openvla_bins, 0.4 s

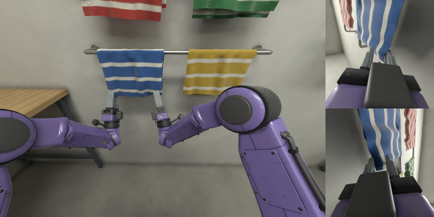R -28 -66 513, -25 -97 8, -2 -8 -100, 35. L -236 -63 517, 1 -100 9, 1 9 100, 35. Base. Head -10 35. Camera 1065, 0 -82 -57

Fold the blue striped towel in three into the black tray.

128 127 124 128 128 128 94 128 126 124 128 128 128 95 128 128 128 128 128
